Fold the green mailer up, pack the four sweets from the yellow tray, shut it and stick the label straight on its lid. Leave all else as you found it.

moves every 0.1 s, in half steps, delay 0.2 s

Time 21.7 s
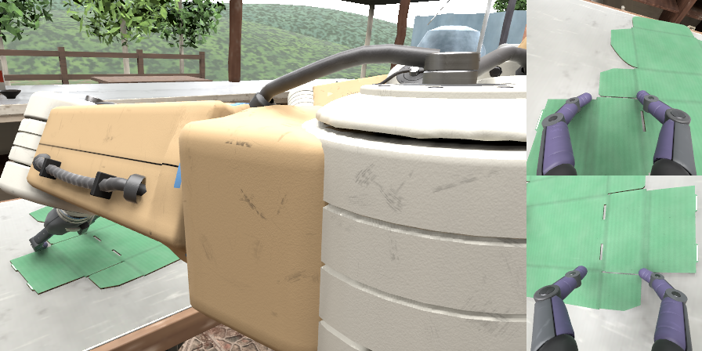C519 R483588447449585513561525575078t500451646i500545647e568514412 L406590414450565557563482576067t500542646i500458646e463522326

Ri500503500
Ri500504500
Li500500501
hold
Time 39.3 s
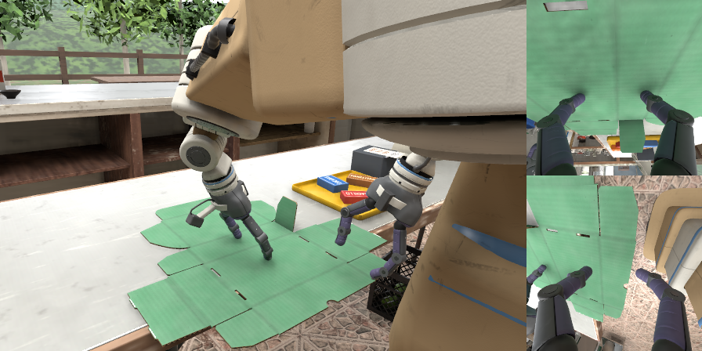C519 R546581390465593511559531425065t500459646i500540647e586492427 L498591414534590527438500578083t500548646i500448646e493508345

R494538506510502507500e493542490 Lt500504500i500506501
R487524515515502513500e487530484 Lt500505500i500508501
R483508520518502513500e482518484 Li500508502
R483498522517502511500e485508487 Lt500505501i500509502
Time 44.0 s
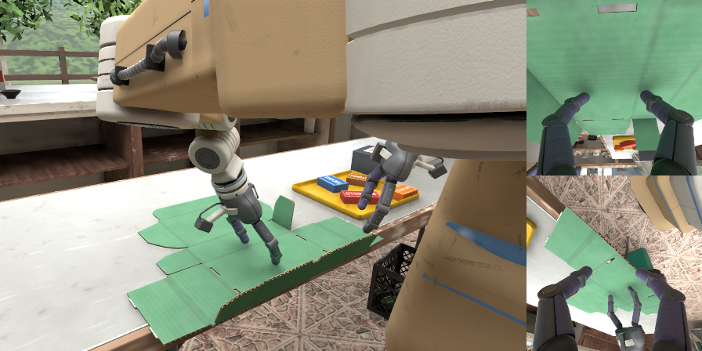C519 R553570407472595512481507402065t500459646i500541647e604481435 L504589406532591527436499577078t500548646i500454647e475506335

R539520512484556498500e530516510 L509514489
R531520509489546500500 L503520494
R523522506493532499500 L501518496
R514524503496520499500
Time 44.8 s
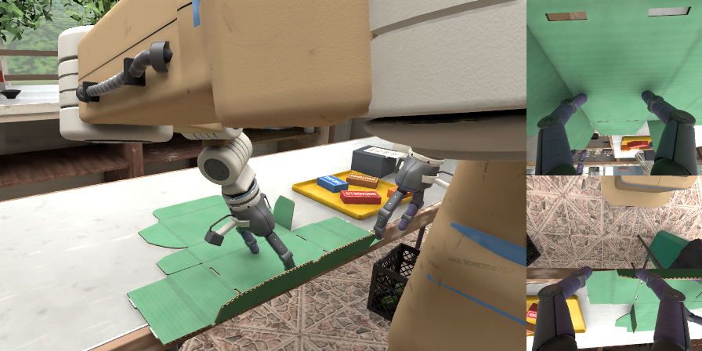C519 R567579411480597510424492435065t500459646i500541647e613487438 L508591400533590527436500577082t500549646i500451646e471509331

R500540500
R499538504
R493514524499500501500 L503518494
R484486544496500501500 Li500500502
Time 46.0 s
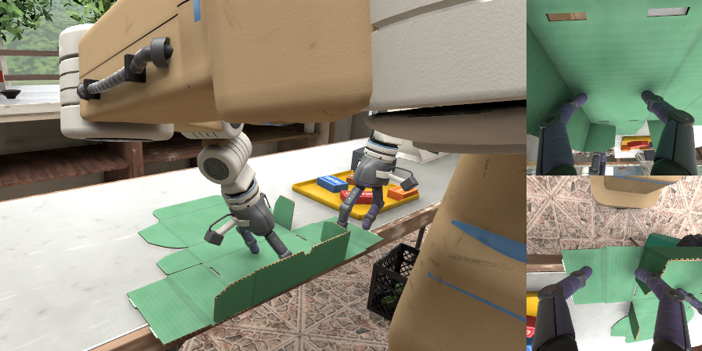C519 R550583421481598496425483436064t500459646i500539647e610491437 L508591400533590527436500577082t500549646i500451647e471509331

R485510453i500503500
R495510458
R500510466
R503506477 Li500499501
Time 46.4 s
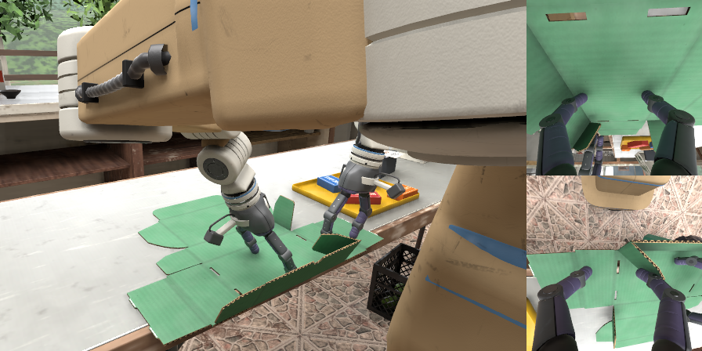C519 R543584412482598496425483436066t500459646i500541647e600493434 L508591400534590527436501577082t500549646i500451647e471509331

R504502487
R503496497
R500478520
R500452540
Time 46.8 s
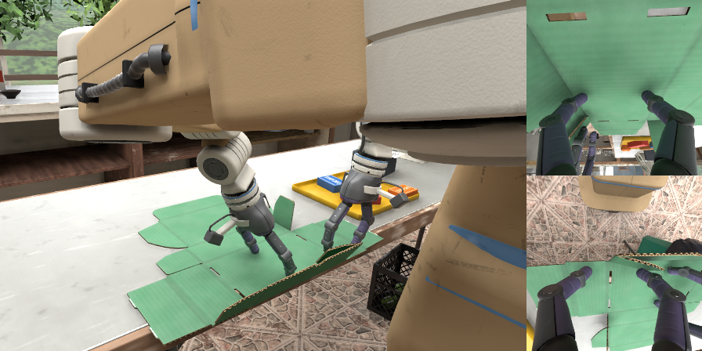C519 R543586407481598496425483436067t500459646i500542647e598494434 L508591400534590527436501577082t500549646i500451647e471509331

R509420550
R519404545i500499500
R517430528
R507472510
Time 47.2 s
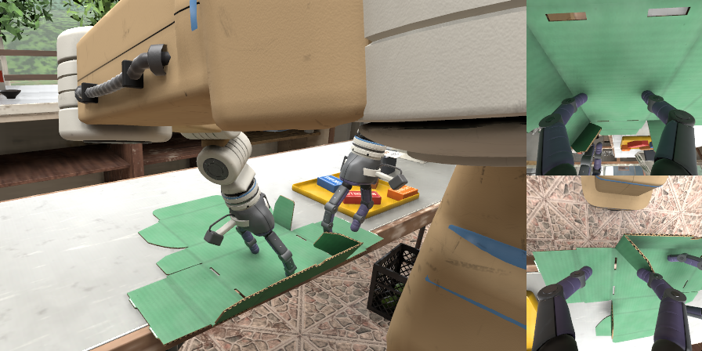C519 R543577414481598496425483436067t500459646i500542647e603488435 L508591400534590527436501577082t500549646i500451646e471509331

Ri500499500
Lt500501500
hold
hold
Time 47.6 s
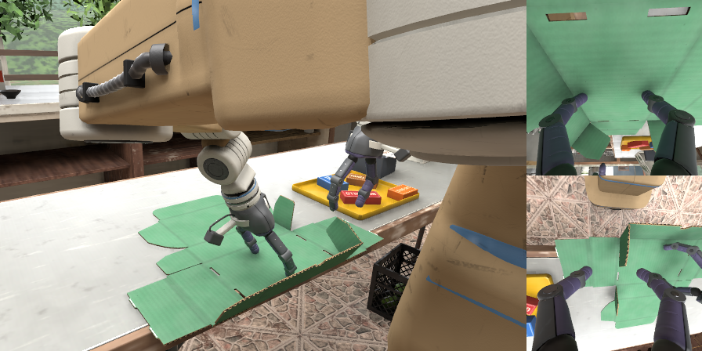C519 R545568417481598496425483436067t500459646i500542647e607483436 L508591400534590527436501577082t500550646i500451646e471509331

Li500498501
R503498500e499494499
hold
hold
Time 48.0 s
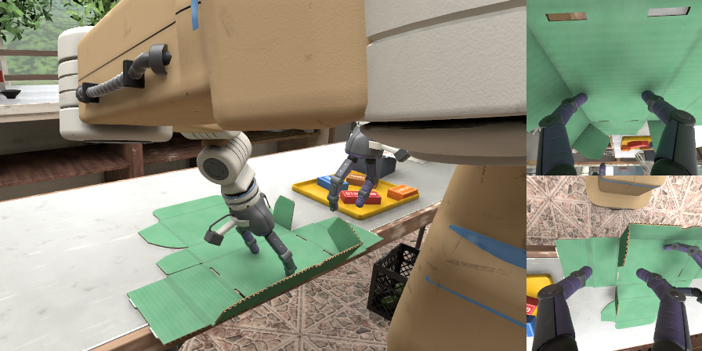C519 R545568417481598496425483436066t500459646i500541647e607483436 L508591400534590527436501577082t500550646i500451646e471509331

hold
R489498494503454509500 L501498496t500496500i500505501
R477498491506406517500 L500476497
R472498488508390523500 L500452500t500495500
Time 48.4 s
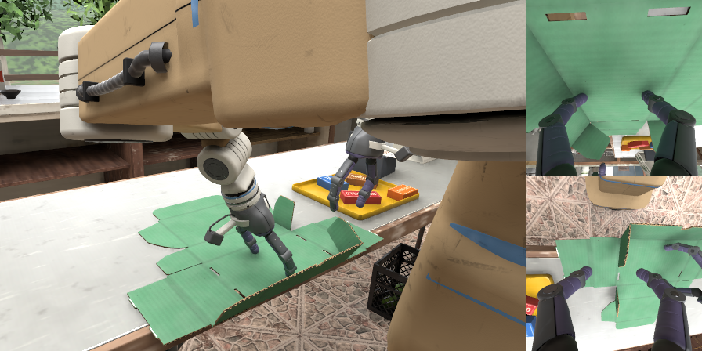C519 R546568418481598496425483436066t500459646i500541647e607482436 L508591400534590527436501577082t500549646i500451646e471509331

R470498487510398524500e494500497 L500436497i500504499
R470500484511408523500e487500496 L493424487i500504499
R468502484511416523500e484500496 L485418481500498500500t500498500
R465504484510428524500 L473430473497494500500t500494500i500509500
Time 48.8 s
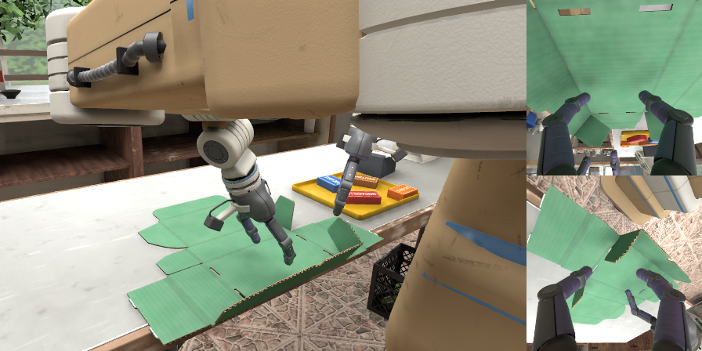C519 R540569416475596485486481403066t500459646i500541647e608483436 L508583400533591527436500577072t500545646i500456647e469504330

R465504484510436521500 L465444461493484499500t500480498i500527495
R466506483510448518500 L451462442483456497500t500499500i500499500
R465506481508458517500 L437472422473426496500e461474452
R461508480506470514500 L439480412469406497500e465460450
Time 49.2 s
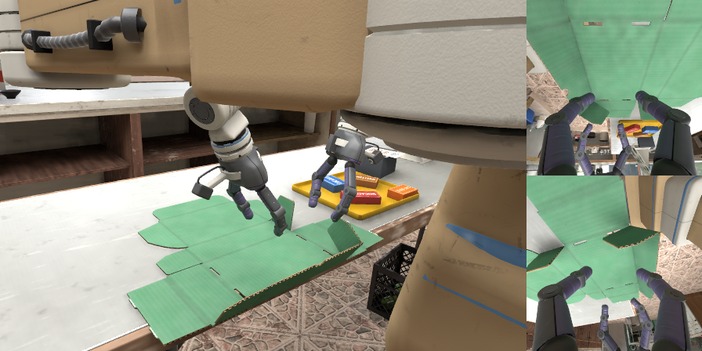C519 R532570413470593477542491410066t500459646i500541647e604483435 L503569395531591527432501573052t500536646i500468646e463496325

R461512480503480509500 L454490410473400498500
R461532480501490504500 L477508408477402500500e481470463
R458550480 L497524402484404501500
R465564481501500501500 L514542397489408503500
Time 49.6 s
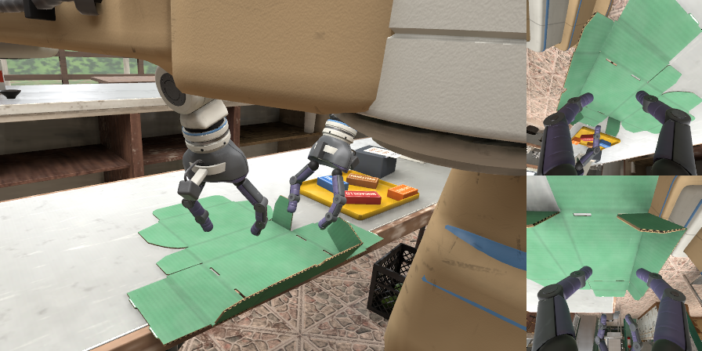C519 R524572409468591473563499422066t500459646i500541647e598485433 L490565378516595525403512519064t500541646i500460646e455491314

R475570483 L522556397494414503500
R487558490 L521560418497434503500e508492520
R496544496 L515560446499456501500e510492524
R501530499 L506556472499478501500
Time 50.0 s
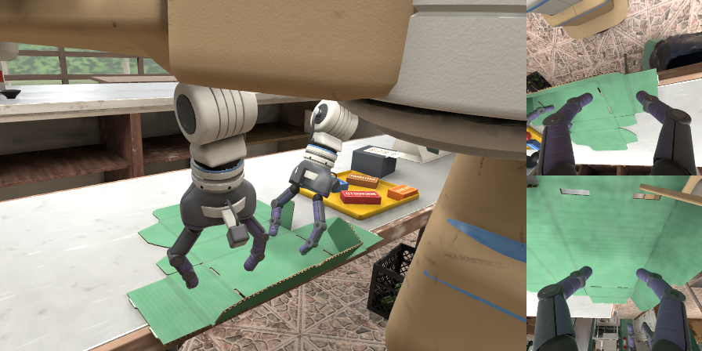C519 R516585405468591472564499424066t500459646i500541647e588494428 L490573357499597523412510454065t500541646i500460646e453492309

R503520497 L503554489
R501516499 L497552497
L494548503
L477518511499500499500i500499501
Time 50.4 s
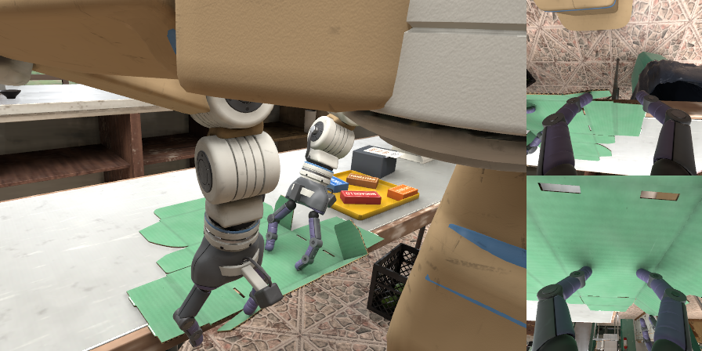C519 R515591405467590472564500423066t500458646i500541646e586499427 L492584350493597522422509437065t500541646i500459646e454495312

L460484522499500496500
Rt500499501i500498502 L460466536499500490500
L471464548497502486500
Ri500497502 L490466561496502484500
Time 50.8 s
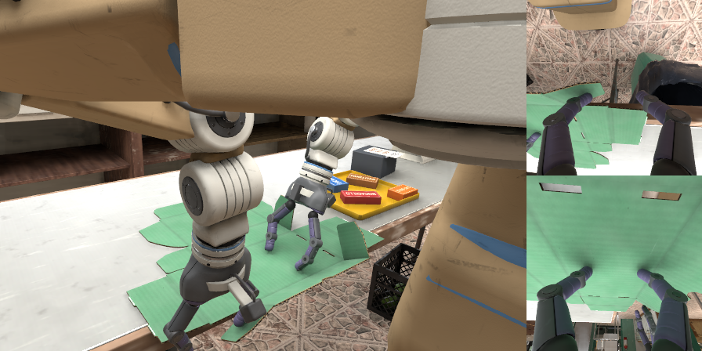C519 R515591405467590472564500423067t500459646i500543646e586499427 L487590352495598521423509437066t500541646i500459647e453498309

Rt500498501 L511472565497502486500
L529480561499500490500
Ri500496502 L541490550500500494500e528494551
L549500536500500497500
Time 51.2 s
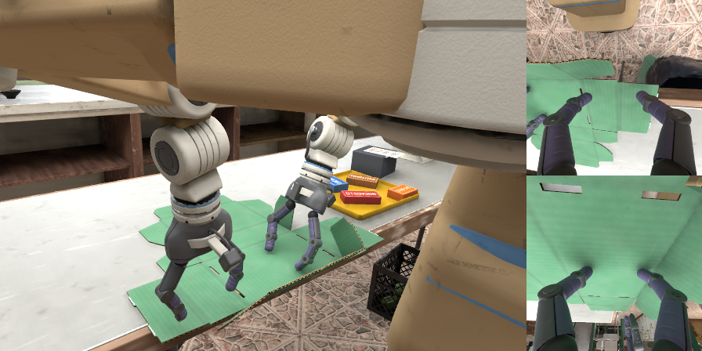C519 R515591405467590472564500423067t500459646i500542646e586499427 L485584364505598518423516438066t500541646i500458647e453494311

L551506523
L547512510
R503516497t500498500 L540514500
L531512495
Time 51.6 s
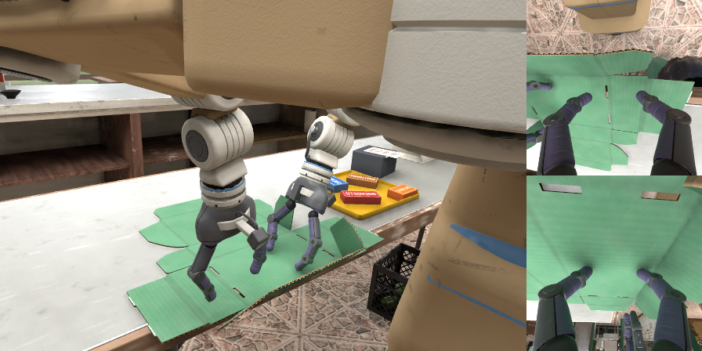C519 R515591405467590472564500423066t500459646i500542646e586499427 L494583372508598518424517438066t500541646i500458647e459495320

Ri500496501 L521508493
L511502494
Rt500498501 L500496497
Ri500496502 L482476501
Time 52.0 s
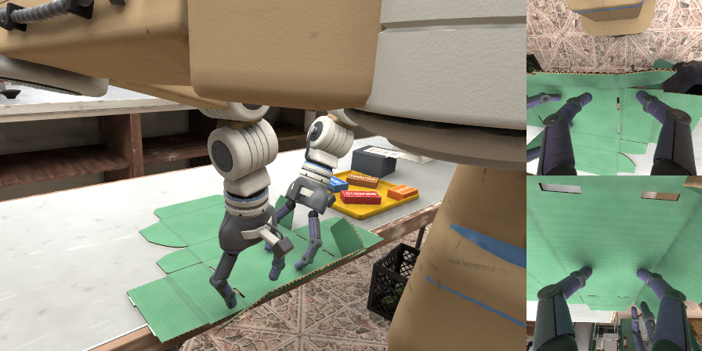C519 R515591405467590472564499423066t500459646i500542647e586499427 L501586372508598518424517438066t500541646i500458647e462497324

L462450504
L452418497
L451400490
R503516497 L470428490
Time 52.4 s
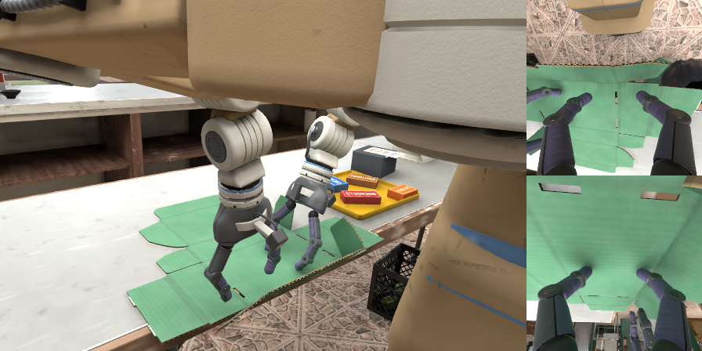C519 R515591405467590472564500423066t500459646i500541647e586499427 L499583372508598518424517438066t500541646i500458647e460494322

L489470494
Rt500498500i500496501
hold
hold
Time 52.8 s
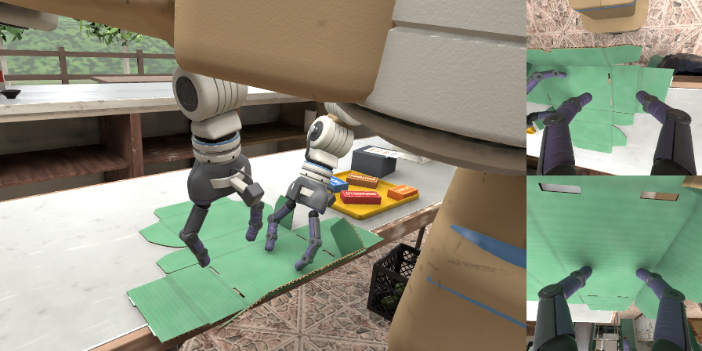C519 R515591405468590472564499423066t500458646i500541647e586499427 L491568371508598518424518438066t500541646i500458647e457485316

hold
L499498499
Ri500496501 L497500500
hold
hold
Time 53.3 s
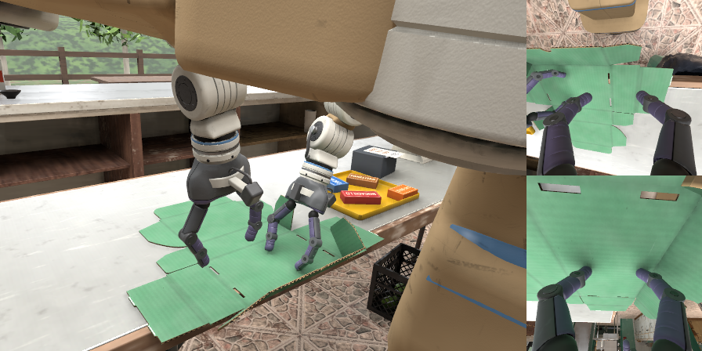C519 R515591405468590472564499424066t500458646i500541647e586499427 L491568371508598518424517438066t500541646i500458647e457485316

hold
L506500446500500508500e493484482
L514502397500502520500e490466473
L517508388503500520500e492474477
L515518410506500514500e496488490
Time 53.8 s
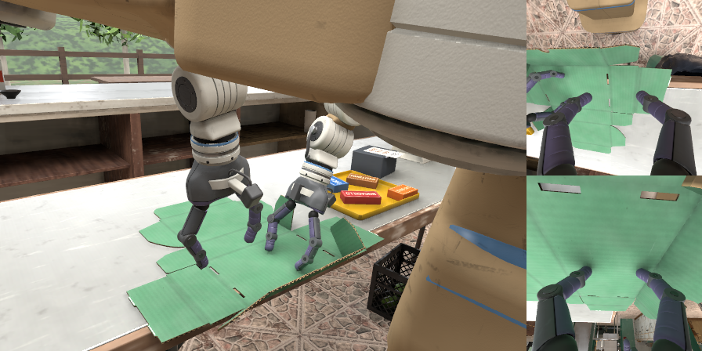C519 R515591405468590472564499424066t500458646i500541647e586499427 L491568367505598518423516438066t500541646i500458647e456484315

L513544431506500511500e503510509
L512564449507500510500e504540518
Rt500499500 L509572472507500507500e501562521
L502568490507500504500
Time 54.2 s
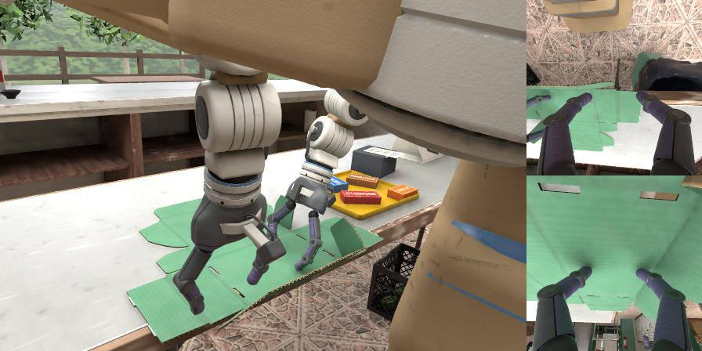C519 R515591405468590472564499423066t500458646i500541647e586499427 L493573348494597522422509438066t500541646i500458647e455481312

L499560501504500504500
Ri500496501 L496548507503500503500e499556493
L489532520
Rt500499501 L480518528
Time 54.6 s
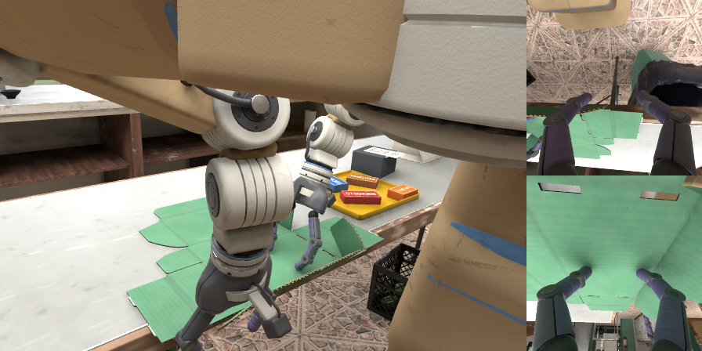C519 R515591405468590472564499423066t500458646i500541646e586499427 L493587345490596526422509438066t500541646i500458647e456495315

L466492528499500499500
L456470526496500496500
L454460539490500490500i500501499
L461460558485500487500
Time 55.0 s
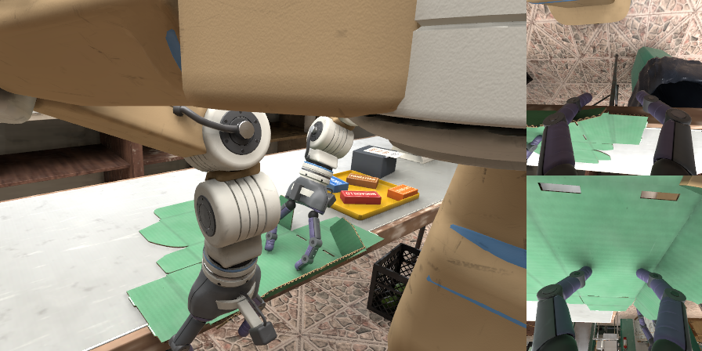C519 R515591405468590472564499423066t500458646i500541646e586499427 L490593349489596526421508439066t500541646i500458647e454499312

L480466573483500486500
L501472581486500489500
L525484577492500494500
L543494564496500499500i500498500e547496568
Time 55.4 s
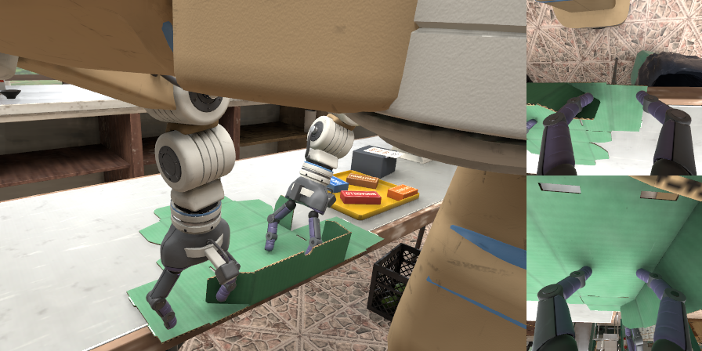C519 R515591405467590472564500423066t500458646i500541646e586499427 L482586359496598518422508438064t500541646i500460646e454492312

L556502543496500501500e549500564
L561506525496500504500
L559510509i500498500
L550512499i500497501e527506527
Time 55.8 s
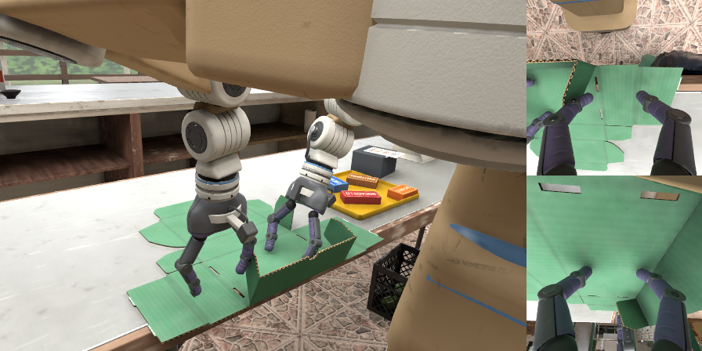C519 R515591405467590472564500423066t500458646i500541646e586499427 L489583374500599511422507438064t500541646i500460646e464491326

L528508495e514502514
Rt500499500 L510500496e504498504
L487486498501500499500e490492490
L469470500503500497500e479478479
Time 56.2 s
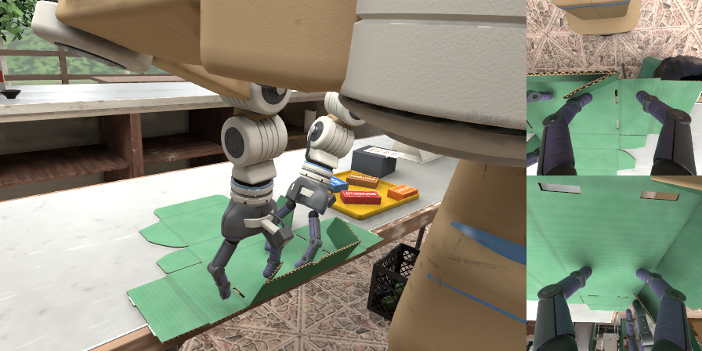C519 R515591405467590472564500423066t500458646i500541646e586499427 L499586375498600510422505438066t500541646i500458647e470492332

L466456494504500496500
L469444488507500493500i500501500
L472436483509500489500
L473432481510502487500
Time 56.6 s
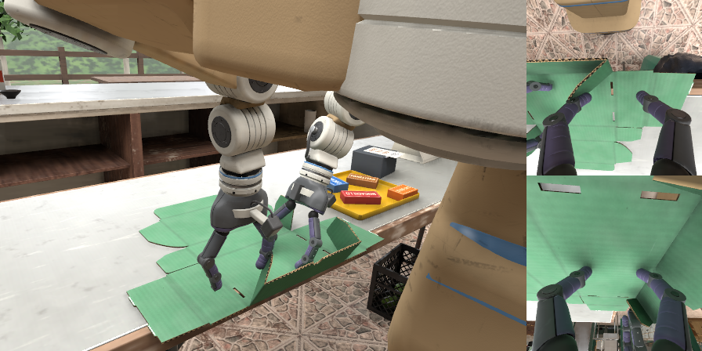C519 R515591405467590472564499423066t500458646i500541646e586499427 L494581375500599512422507438067t500541646i500458647e466488328

Ri500495501 L485454487507502490500
hold
Rt500500501 L500496500
hold
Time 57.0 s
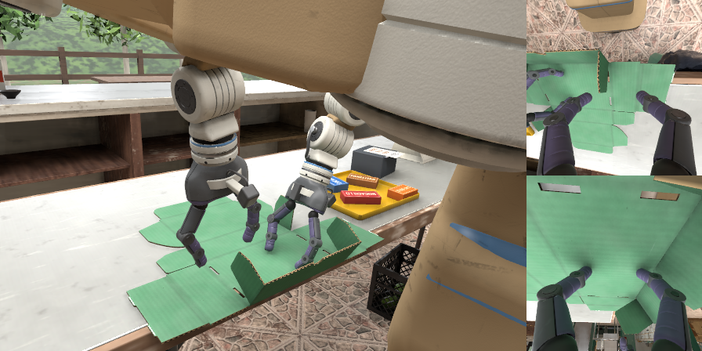C519 R515591405467590472564499423066t500458646i500541646e586499427 L490569372508598518422517439066t500541646i500458647e458482317

hold
hold
hold
R503502497 L490488547507500487500
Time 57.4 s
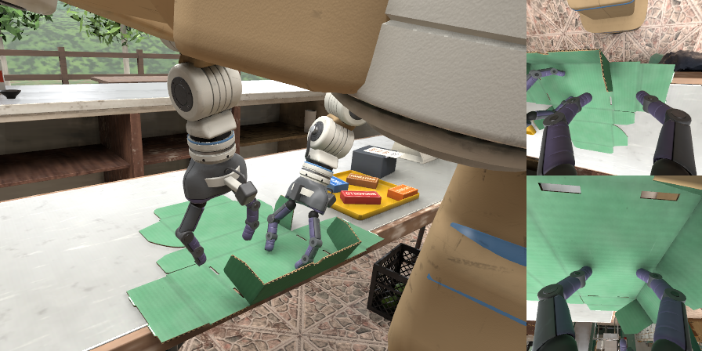C519 R515591405467590472564500423066t500458646i500541646e586499427 L489568373508598518423518439066t500541646i500458647e458482317

R503490497501502499500 L475478592514500472500
R503488494 L457484599520502463500
R507492490501502501500i500500501 L437498579524502465500
R509506489t500500499i500503499 L405520551527502465500
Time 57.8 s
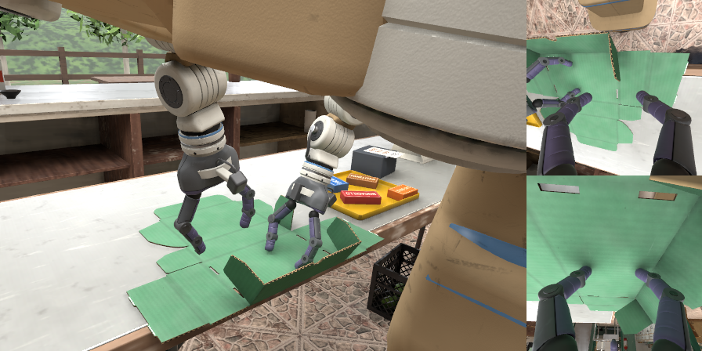C519 R515590405468591473564499423064t500458647i500538647e586499427 L487567382518596522425527440066t500541646i500458647e458484318

R506516494i500504499 L381540530527500465500e504554507
R501514499 L388554515524500473500e518562524
R504512499501500501500 L422556504519500485500
R507508496513500510500i500502501 L462562498
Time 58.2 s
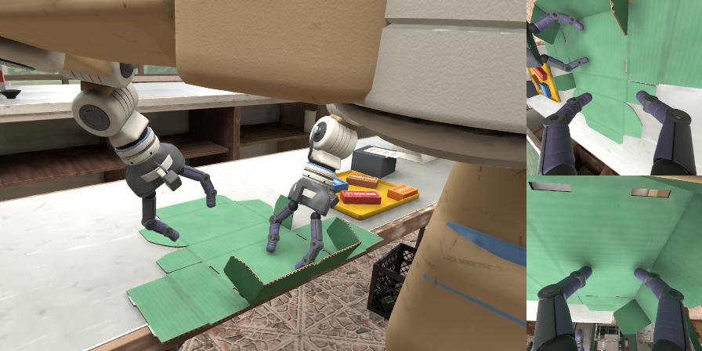C519 R516591404467591473563500423063t500458646i500538647e587499427 L473569395540585534434552447066t500541646i500458647e458493318

R509504494524500519500i500503502 L489558497
R510502493531500523500e515498510 L501536499501500501500
R510502493529500524500e514500509 L506514500
R507504496518500516500t500500501i500504502 L517502509
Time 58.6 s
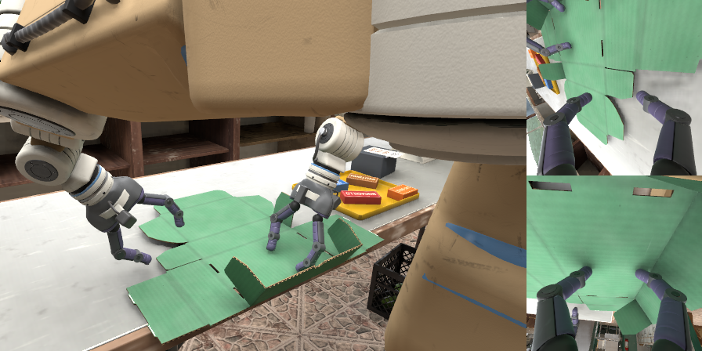C519 R516590403461590480563510423064t500459646i500539645e590499429 L459582396549577542440564453066t500541646i500458647e463505324

R504506499508500506500 L531500520
Ri500505502 L538500527
Ri500506502 L535498524
L522496514
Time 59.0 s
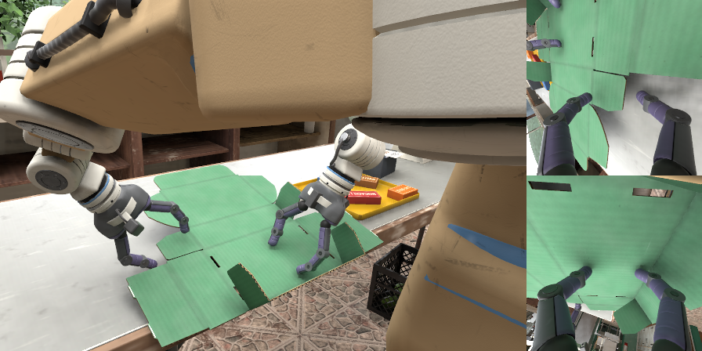C519 R516589403452587491561526425064t500458646i500539646e592497430 L462585399549577542440564453066t500541646i500458647e465507326

Ri500506502
Ri500507502
L503498497
hold
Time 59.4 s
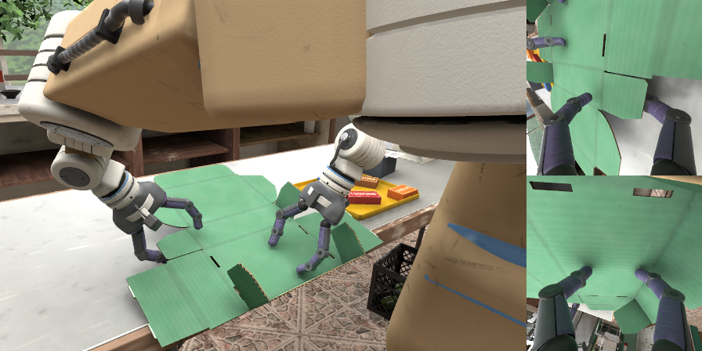C519 R516589403452587491561527425064t500459647i500539646e592497430 L466585403548577542440564453066t500541646i500458647e468508328

Ri500508502
Rt500499499
hold
Ri500509501 L506496494
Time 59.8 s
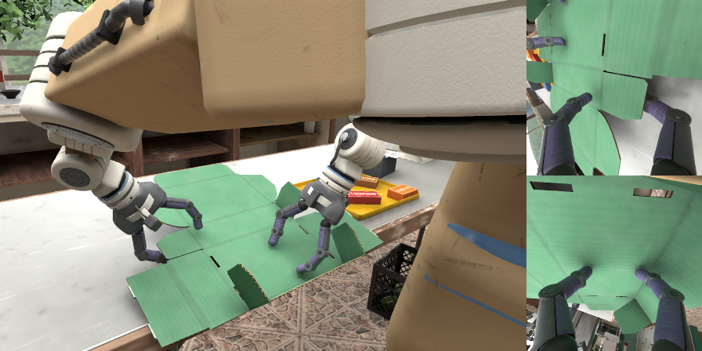C519 R516589403452587491561526425064t500459647i500539647e592497430 L466585403548577542440564453066t500541646i500458647e468508328

L506494494
hold
R503510500i500510501
hold
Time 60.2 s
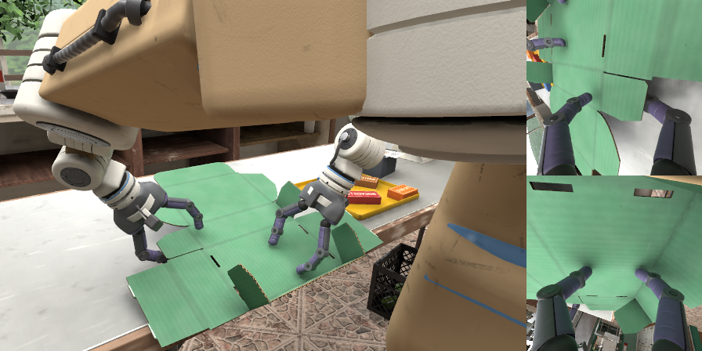C519 R516589403452587491561527426064t500459646i500540647e592497430 L467585403548577542440564453066t500541646i500458647e467507328

Rt500499501
hold
Ri500511501 Le494496494
Ri500511500
Le492492491
R501512501496500496500 L504496496501498501500
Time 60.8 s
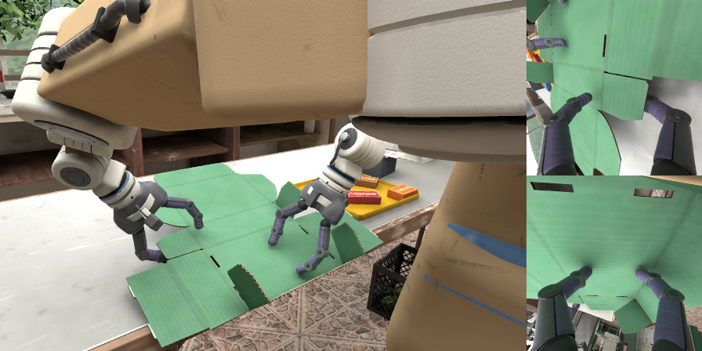C519 R516589403452587491561526425065t500459646i500540647e592497430 L466585403548577542439564453066t500541646i500458647e466507327

R501514501487500487500i500511501 L506492497504498504500
R500516503483500483500 L507488501504498507500
R500518503483500483500 L510484504500498508500
R501518501482500484500 L521472513493498513500
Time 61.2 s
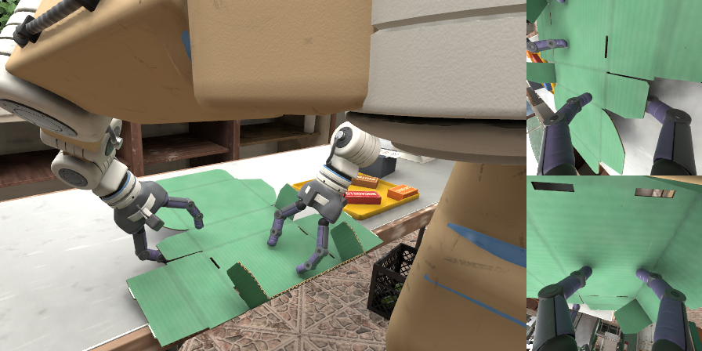C519 R516589403454588489562523425066t500458646i500541646e591497430 L467584402547577543439564453066t500541646i500458647e463504324

R501518501483500486500t500499500 L532462522487498515500
R504516499490500490500 L546462533486498520500
R506514497 L556470540483498522500
L560486544483500522500
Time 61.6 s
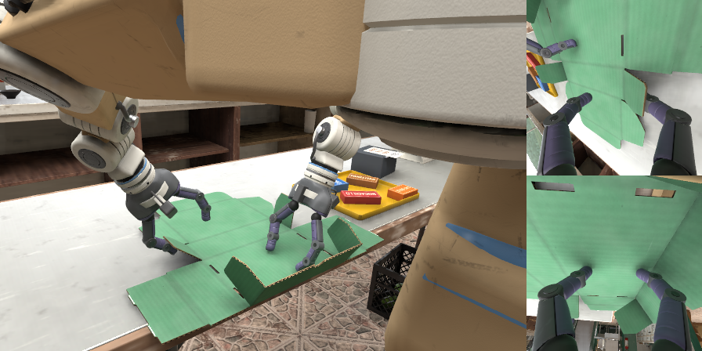C519 R515591404465590474563502423066t500459646i500541646e588498428 L470580405540582541435557450067t500542646i500458647e464497326

L559506546483500520500t500498500
L553522540486498517500
L546532533490498513500
L532532522496500510500t500497500e576552532
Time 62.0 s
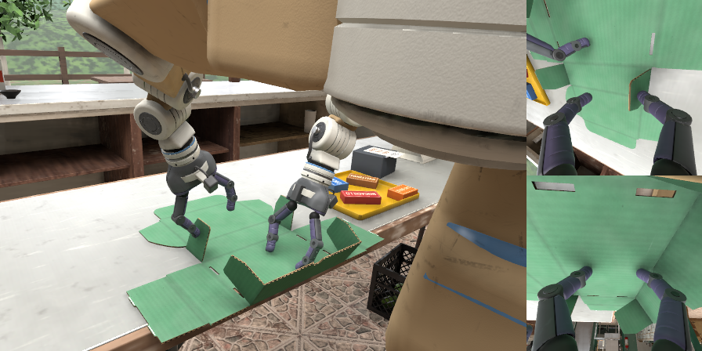C519 R515591404467590473563500423066t500459646i500541646e587499427 L481578414526591531428540444068t500543646i500458647e478493339

Rt500498500i500510502 L524528513499500507500e556548517
L513518504499500504500e535536507
hold
L490474487501500499500
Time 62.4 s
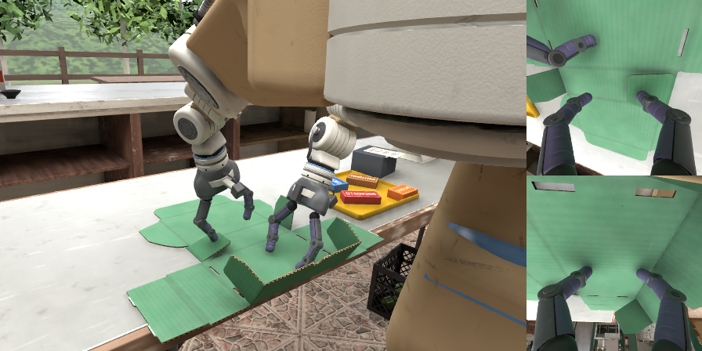C519 R515591404467590473563500423066t500459646i500541646e587499427 L488585420519595526425531441066t500541646i500458647e495503346

L483440477
L482414470499500504500t500501500
L488410465493500510500
L495440472493500507500
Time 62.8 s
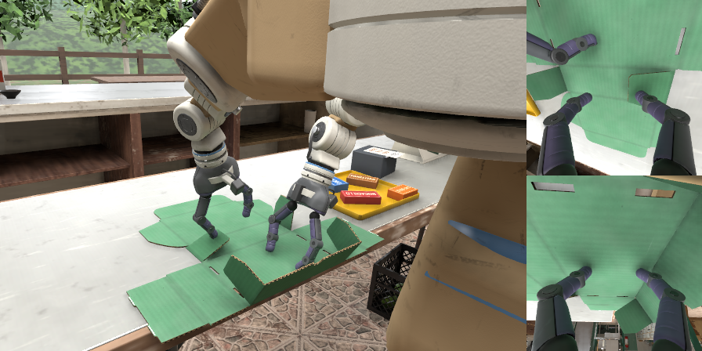C519 R515591404467590472563499423066t500458646i500541647e587499427 L487582420519595526425531441065t500540646i500458647e491497346

Rt500499500 L499474484t500501500
hold
Ri500511501
L501498496
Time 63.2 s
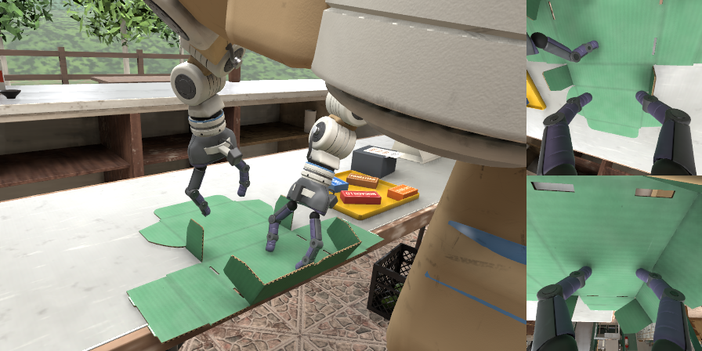C519 R515591404467590472563499423066t500458646i500541647e587499427 L485568415515596523424526440066t500541646i500458647e486485343

hold
hold
hold
L469506474491498525500t500495500i500505499
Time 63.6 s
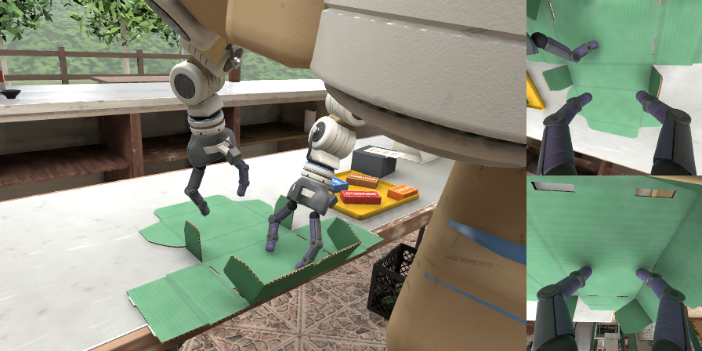C519 R515591404467590472563499423066t500458646i500541647e587498427 L484568415515596523424526440066t500541646i500458647e487485343

L440514456484496547500e524502513
Rt500499501 L438518457484496547500t500495500i500505500e527516516
L456522467488496534500t500495500i500505500e522530517
L473528479494498520500t500495500i500505500e517538511
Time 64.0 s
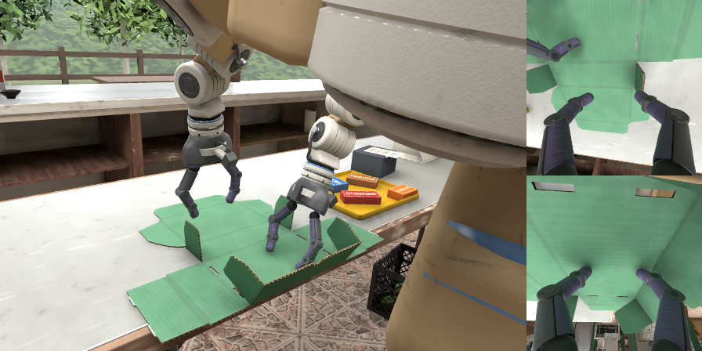C519 R515591404467590472563499423066t500458646i500541647e587499427 L478570411499598518422510438059t500538646i500462646e488484344

L486530489t500495500i500505500e514540509
Rt500499500i500511500 L493536496t500495500i500505500e521546510
L496534501t500495500i500505500e530548513
L499520501t500495500i500505500e523534512
